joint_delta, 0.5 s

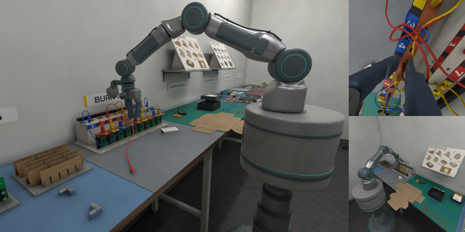R joints -20 58 68 -9 54 109, 690 212 914, 3 -12 -99, 99 11 2, 20. Torso joints 244. Base. Camera -16 880 1177, 53 -80 -27, -83 -55 0

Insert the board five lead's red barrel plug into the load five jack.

R463438544630575349503 B500500500
